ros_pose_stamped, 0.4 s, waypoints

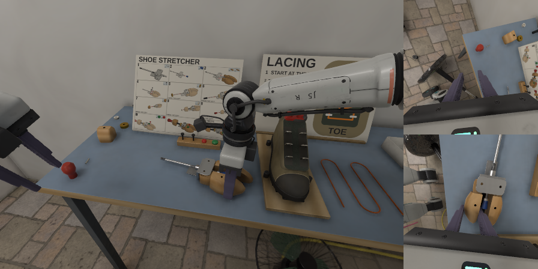R 482 -47 18, -1 0 -100, 97 -24 -1, 39. L 387 352 144, 32 10 -94, 92 -26 29, 44. Base. Head 4 36. Camera 157 7 425, 81 6 -58, 8 -100 0
right_pose: {position: {x: 0.4825, y: -0.0466, z: 0.0180}, orientation: {x: -0.789, y: -0.615, z: 0.003, w: 0.004}}
right_gripper: {position: 0.0392}
left_pose: {position: {x: 0.3874, y: 0.3517, z: 0.1443}, orientation: {x: 0.778, y: 0.605, z: 0.161, w: 0.059}}
left_gripper: {position: 0.0437}
base: {forward: 0.0000, left: 0.0000, turn_left: 0.000}
head: {pan: 0.076, tilt: 0.620}

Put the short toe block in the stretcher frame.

right_pose: {position: {x: 0.4886, y: -0.0479, z: 0.0180}, orientation: {x: -0.789, y: -0.615, z: 0.001, w: 0.002}}
right_gripper: {position: 0.0297}
left_pose: {position: {x: 0.3875, y: 0.3517, z: 0.1444}, orientation: {x: 0.778, y: 0.605, z: 0.161, w: 0.058}}
base: {forward: -0.0001, left: 0.0000, turn_left: 0.000}
